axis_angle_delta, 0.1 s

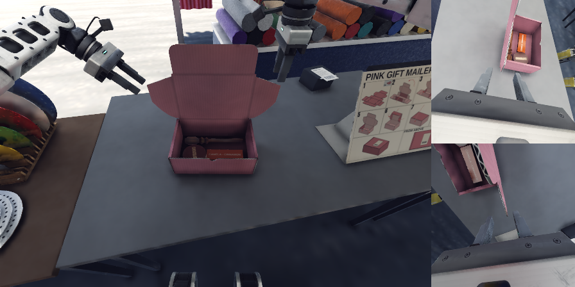R 584 -180 271, 0 0 -100, 100 -1 0, 42. L 591 237 228, -2 -68 -73, -100 2 0, 46. Base. Head 0 50. Camera 118 1 516, 64 0 -77, 0 -100 0

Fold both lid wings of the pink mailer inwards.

right position: 0.0 0.0 -0.1; rotation: -0.52 -0.81 -0.25 0.5
left position: -0.1 -0.1 0.1; rotation: -0.35 -0.04 -0.94 0.1
base: 0.0 0.0 0.0
